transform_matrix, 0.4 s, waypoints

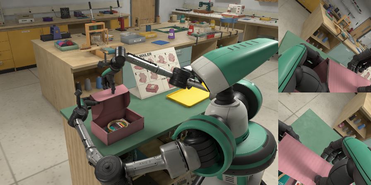R 644 1 212, -11 1 -99, 97 -22 -11, 39, tips 15 19 124, 21 73 126, 4 73 125, -13 74 122, -27 76 109. L 669 75 178, -10 -98 -16, -99 9 8, 28, tips 16 -23 124, 18 -65 125, 4 -66 125, -12 -66 121, -27 -69 109. Base. Camera -133 835 734, 52 -74 -43, -82 -58 0
right matrix: 0.217 0.970 -0.107 0.644 0.976 -0.217 0.011 0.001 -0.013 -0.107 -0.994 0.212; gripper: 0.039; thumb: 0.015 0.019 0.124; index: 0.021 0.073 0.126; middle: 0.004 0.073 0.125; ring: -0.013 0.074 0.122; little: -0.027 0.076 0.109
left matrix: 0.070 -0.993 -0.100 0.669 -0.166 0.088 -0.982 0.075 0.984 0.085 -0.159 0.178; gripper: 0.028; thumb: 0.016 -0.023 0.124; index: 0.018 -0.065 0.125; middle: 0.004 -0.066 0.125; ring: -0.012 -0.066 0.121; little: -0.027 -0.069 0.109
base: 0.000 0.000 0.000

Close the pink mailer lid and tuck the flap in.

right matrix: 0.217 0.970 -0.108 0.644 0.976 -0.217 0.010 0.001 -0.013 -0.107 -0.994 0.212; gripper: 0.037; thumb: 0.016 0.021 0.124
left matrix: 0.073 -0.992 -0.104 0.669 -0.170 0.090 -0.981 0.075 0.983 0.089 -0.162 0.178; gripper: 0.030; thumb: 0.013 -0.022 0.125; index: 0.020 -0.066 0.125; ring: -0.012 -0.067 0.121; little: -0.028 -0.069 0.109
